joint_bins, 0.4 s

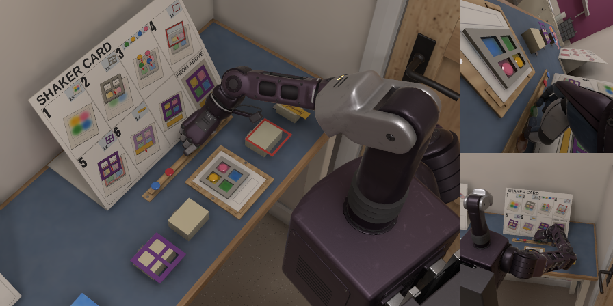R joints 51 27 -65 64 95 -55 -96, 555 -57 11, 35 11 -93, -26 96 2, 13, tips 14 22 90, 14 57 92, 5 37 62, -8 34 56, -18 33 50. Torso joints 719. Base. Camera -141 367 1150, 45 -34 -82, -60 -80 0

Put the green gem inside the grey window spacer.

128 128 128 128 128 128 128 17 128 129 128 128 124 128 128 128 128 128 128 128 128 128 128 128 128 128 128
